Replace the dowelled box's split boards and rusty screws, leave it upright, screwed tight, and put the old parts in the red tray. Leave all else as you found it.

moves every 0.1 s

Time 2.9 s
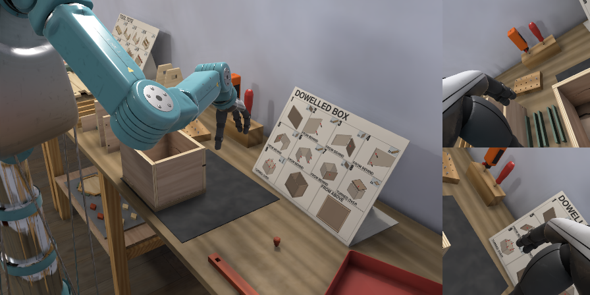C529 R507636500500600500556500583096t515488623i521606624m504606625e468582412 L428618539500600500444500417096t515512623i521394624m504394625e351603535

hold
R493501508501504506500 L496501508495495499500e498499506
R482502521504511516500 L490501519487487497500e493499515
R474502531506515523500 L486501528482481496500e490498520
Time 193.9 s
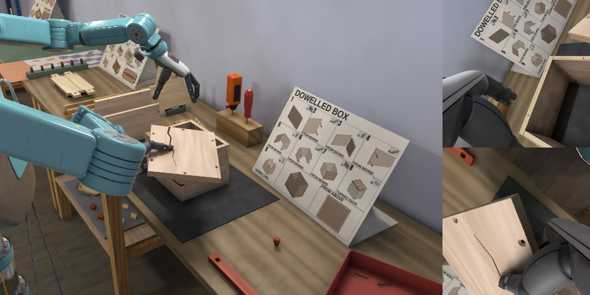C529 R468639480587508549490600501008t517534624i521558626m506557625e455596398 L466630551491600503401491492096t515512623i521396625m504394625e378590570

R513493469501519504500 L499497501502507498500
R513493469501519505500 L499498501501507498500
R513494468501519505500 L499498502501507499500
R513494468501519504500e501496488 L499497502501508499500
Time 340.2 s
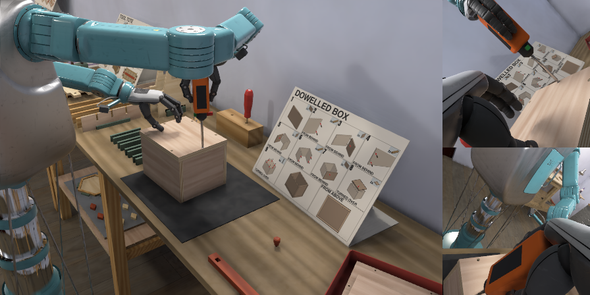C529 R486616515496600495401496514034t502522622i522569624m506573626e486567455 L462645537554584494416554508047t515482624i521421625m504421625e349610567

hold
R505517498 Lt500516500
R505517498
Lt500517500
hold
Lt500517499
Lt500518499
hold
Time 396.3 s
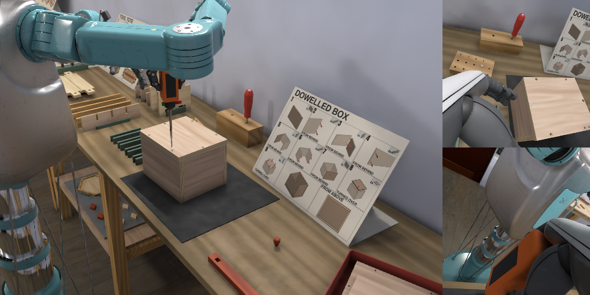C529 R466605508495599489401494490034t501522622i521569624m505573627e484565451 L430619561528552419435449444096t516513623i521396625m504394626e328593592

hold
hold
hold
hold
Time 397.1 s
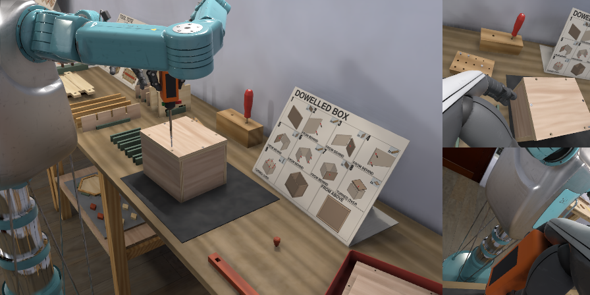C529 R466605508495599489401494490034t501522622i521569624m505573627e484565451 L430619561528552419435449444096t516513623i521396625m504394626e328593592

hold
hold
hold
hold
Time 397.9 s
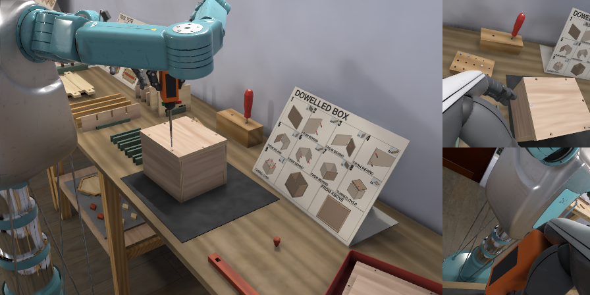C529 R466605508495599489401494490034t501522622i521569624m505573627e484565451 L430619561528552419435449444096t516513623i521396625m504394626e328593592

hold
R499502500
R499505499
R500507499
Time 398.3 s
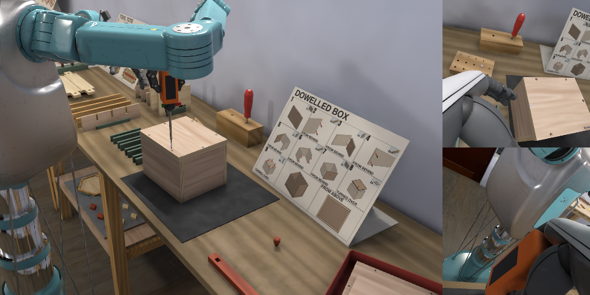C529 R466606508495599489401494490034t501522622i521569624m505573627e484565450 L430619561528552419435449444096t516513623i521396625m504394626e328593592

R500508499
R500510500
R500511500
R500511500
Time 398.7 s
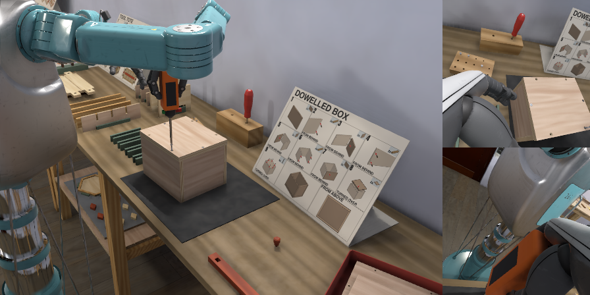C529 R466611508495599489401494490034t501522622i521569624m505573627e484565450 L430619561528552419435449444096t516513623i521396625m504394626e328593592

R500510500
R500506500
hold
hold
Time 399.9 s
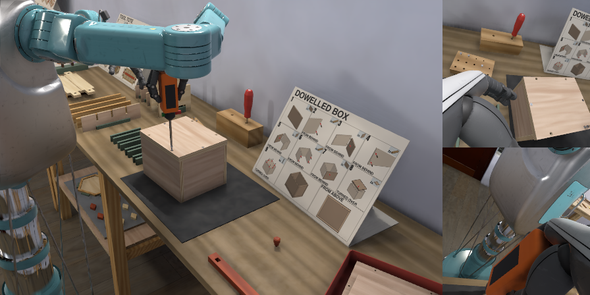C529 R466613508495599490401494489034t502521622i521568624m505572627e484565450 L430618561528552419435449444096t516513623i521396625m504394626e328593592

R502515500
R502515499
R502515499
R502515499
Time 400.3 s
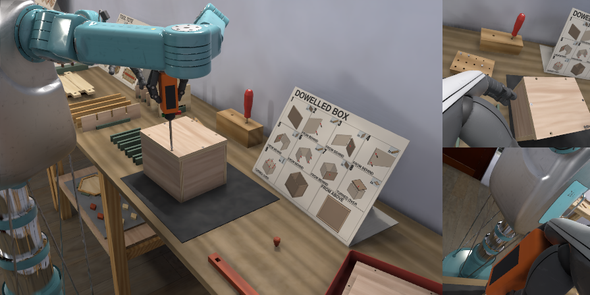C529 R466613508495599491401494489034t502521622i522568624m505572627e484565450 L429618561528552419435449444096t516513623i521396625m504394626e328593592

R502515499
R502515499
R502515499
R502515499
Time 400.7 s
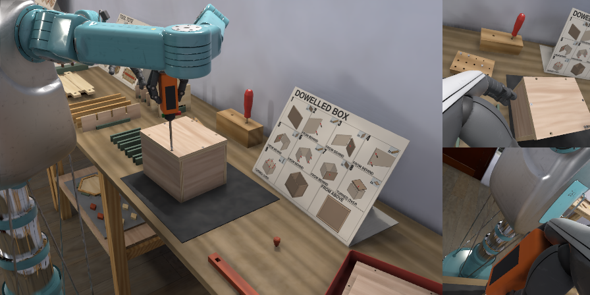C529 R466613508495599491401494489034t502521622i522568624m505572627e484565450 L430618561528552419435449444096t516513623i521396625m504394626e328593592

R502516499
hold
hold
R502515499499501501500
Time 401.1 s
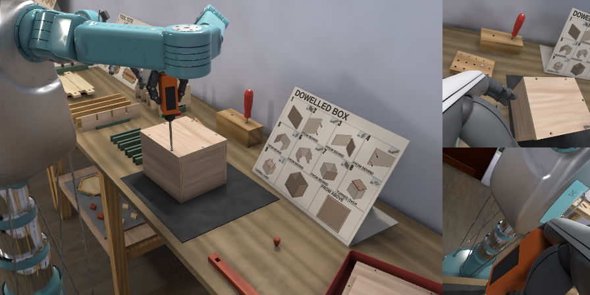C529 R466614508495599491401494489034t502521622i522568624m505572627e484565450 L430618561528552419435449444096t516513623i521396625m504394626e328593592

R502515499
R502516499
hold
hold
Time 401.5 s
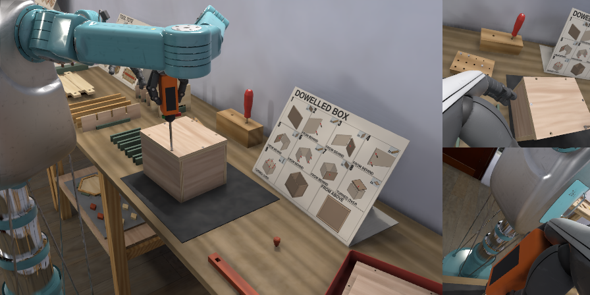C529 R466614508495599491401494489034t502521622i522568624m505572627e484565450 L429618561528552419435449444096t516513623i521396625m504394626e328593592

hold
R502516500
hold
hold
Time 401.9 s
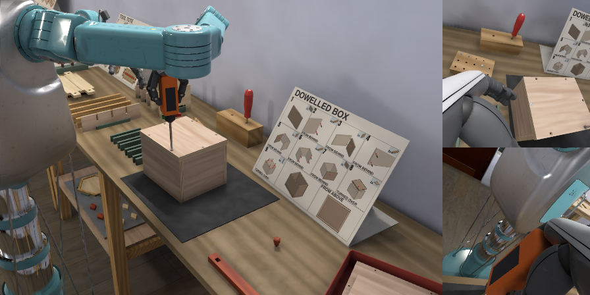C529 R466615508495599491401494489034t502521622i522568624m505572627e484565450 L429618561528552419435449444096t516513623i521396625m504394626e328593592

R502516499
hold
hold
hold
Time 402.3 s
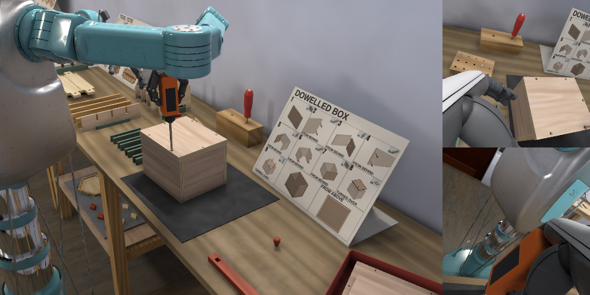C529 R466615508495599491401494489034t502521622i522568624m505572627e484565450 L430618561528552419435449444096t516513623i521396625m504394626e328593592

R502516499
hold
hold
hold
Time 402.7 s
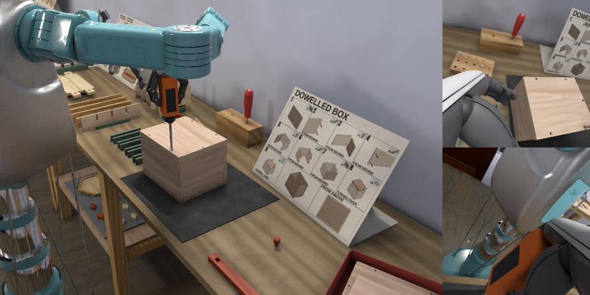C529 R466615508495599491401494488034t502522622i522568624m505572627e484565450 L430618561528552419435449444096t516513623i521396625m504394626e328593592

R502515500
hold
hold
R502515499
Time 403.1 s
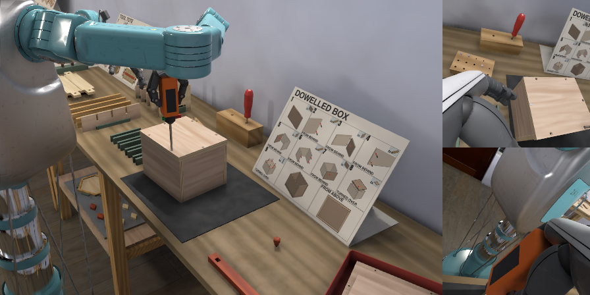C529 R466616508495599491401494488033t501522622i522568624m506573627e484566450 L430618561528552419435449444096t516513623i521396625m504394626e328593592

hold
R502515500
hold
hold
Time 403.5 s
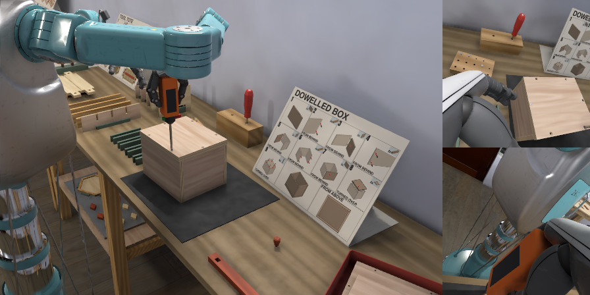C529 R466616508495599490401494487033t500522622i522568624m506573627e484566450 L429618561528552419435449444096t516513623i521396625m504394626e328593592

hold
hold
R501506500500501500500
R500496500500500500500
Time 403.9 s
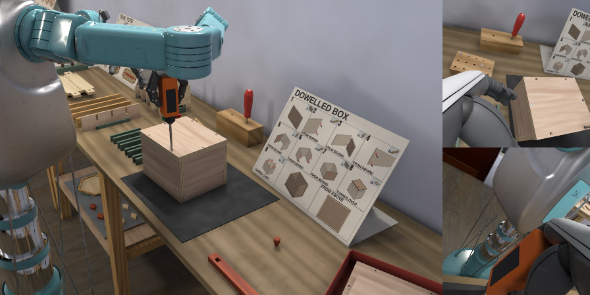C529 R466615508496599491401494486034t501522622i522568624m505573627e484566450 L430618561528552419435449444096t516513623i521396625m504394626e328593592

R500488501
R499482500
R498486500t509537487m500481493
R499494500t506537487
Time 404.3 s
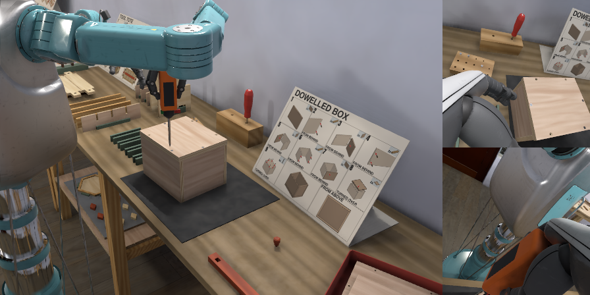C529 R465610508495599490401494487035t509520624i521570624m504571627e484565450 L430618561528552419435449444096t516513623i521396625m504394626e328593592

hold
Rt505537487
hold
Rt505537487
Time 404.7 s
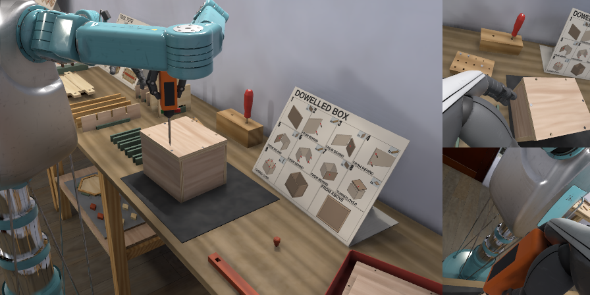C529 R466610508495599490401494487035t506521623i521570624m504572627e484565450 L430618561528552419435449444096t516513623i521396625m504394626e328593592

hold
Rt505536488
hold
hold
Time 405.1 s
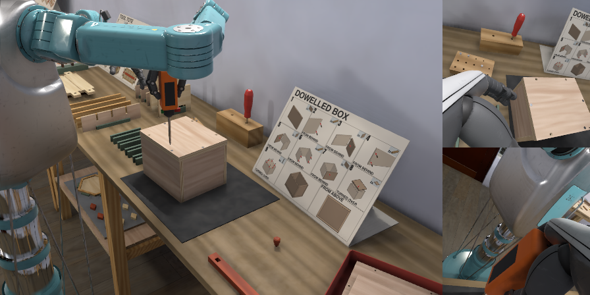C529 R466610508495599490401494487034t504521623i521570624m504572627e484565450 L430618561528552419435449444096t516513623i521396625m504394626e328593592

Rt506536488
hold
hold
hold
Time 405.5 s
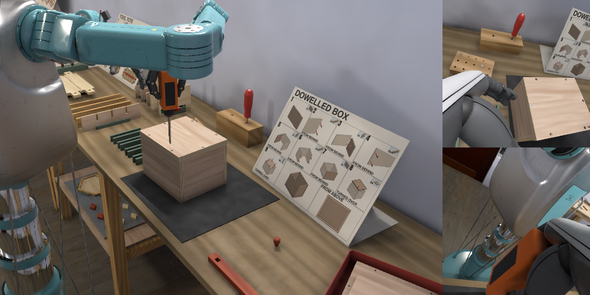C529 R466610508495599490401494487034t502522622i521569624m504573627e484565450 L430618561528552419435449444096t516513623i521396625m504394626e328593592

Rt507535489
hold
hold
hold
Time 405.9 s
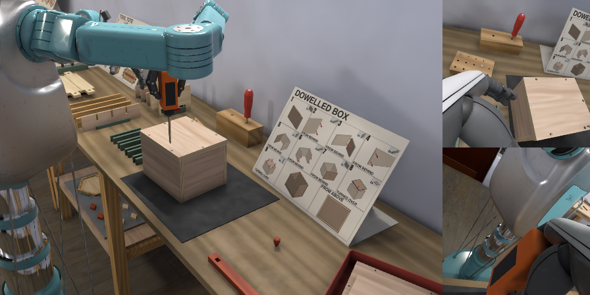C529 R466610508495599490401494487034t500522622i521569624m504573627e484565450 L430618561528552419435449444096t516513623i521396625m504394626e328593592

hold
hold
hold
hold
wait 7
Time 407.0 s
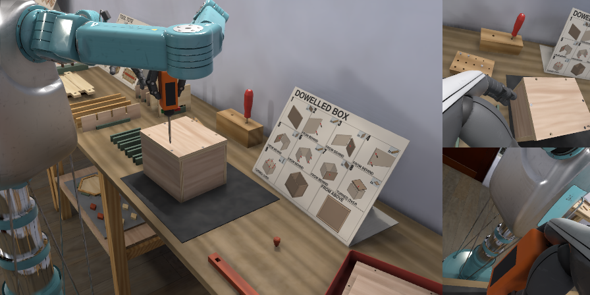C529 R466610508495599490401494487034t500522622i521569624m504573627e484565450 L430618561528552419435449444096t516513623i521396625m504394626e328593592

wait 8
Rt508534489m501479492
hold
hold
hold
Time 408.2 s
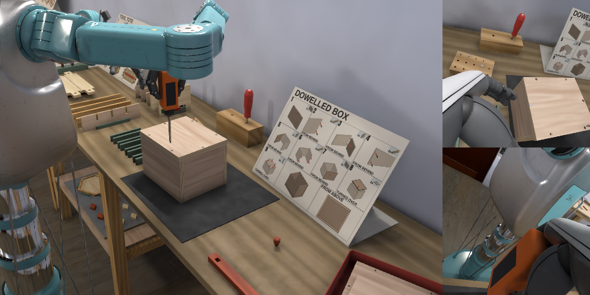C529 R466610508495599490401494487033t499522622i521568624m506573627e484565450 L430618561528552419435449444096t516513623i521396625m504394626e328593592

hold
hold
hold
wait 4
R502494519500508500500
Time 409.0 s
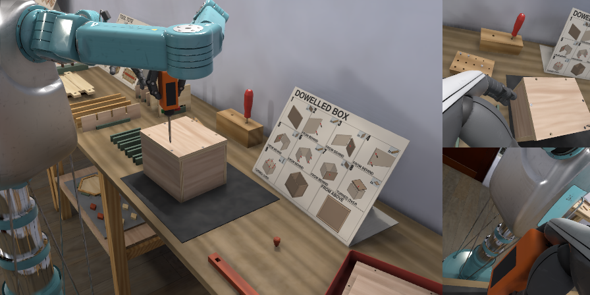C529 R466610509495599490401494488033t499522622i521568624m506573627e484565450 L430618561528552419435449444096t516513623i521396625m504394626e328593592

R504489539500516500500
R505489550499519501500t511534490m499480493
R505492550499519501500
R505495549499519500500
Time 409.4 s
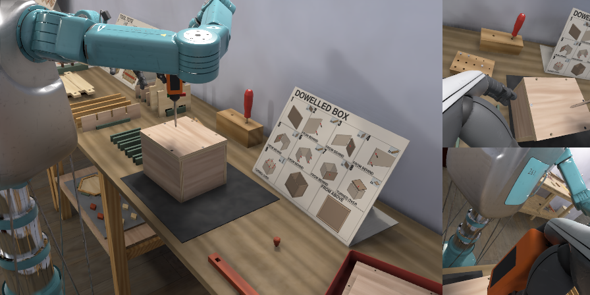C529 R468606529491599491401493515033t499522622i521568624m506573627e487571463 L430619561528552419435449444096t516513623i521396625m504394626e328593592

R505498548500520500500
R505499548500520500500e502505531
R506500548500519500500
R506499549500519500500
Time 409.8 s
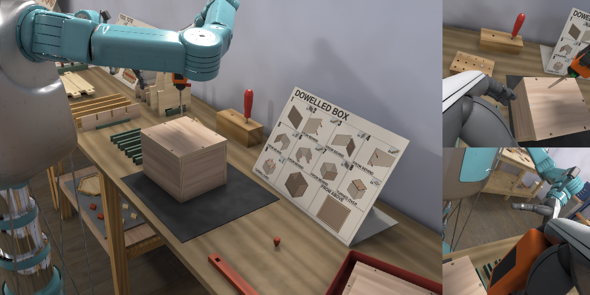C529 R470606549488599492410493542033t499522622i521568624m506573627e488574476 L430619561528552419435449444096t516513623i521396625m504394626e328593592

R505500549500520500500
R505503548500520500500
R505509548499519499500
R505519547499519499500
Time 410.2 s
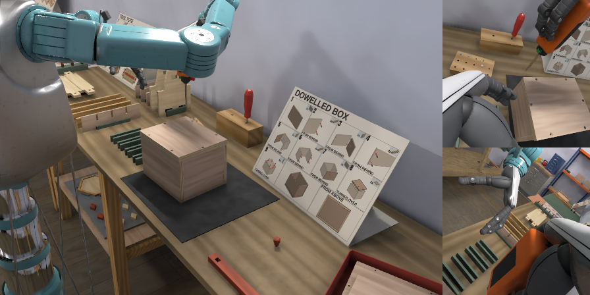C529 R472609569486599494425494566033t499522622i521568624m506573627e487577490 L430618561528552419435449444096t516513623i521396625m504394626e328593592

R505528545500518500500
R505534543501518500500
R505535542500517499500e490509524
R505535542500517499500
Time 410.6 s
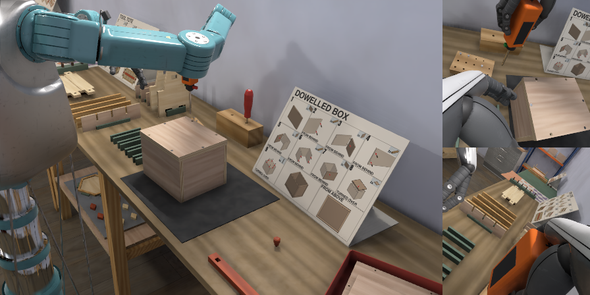C529 R474623588484599496444494582033t499522622i521568624m506573627e483582501 L430618561528553419435449444096t516513623i521396625m504394626e328593592

R505535542500517499500
R504538540500517499500
R504536537500515499500
R503526523501509499500
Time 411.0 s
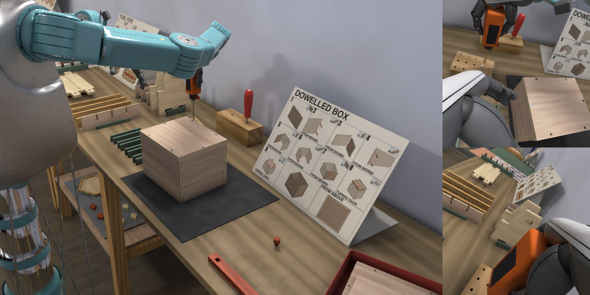C529 R476638604483599499463495593033t499522622i521568624m506573627e475587514 L430619561528552419435449444096t516513623i521396625m504394626e328593592

R502514509501504499500
R502506501t512534490
hold
R500501500
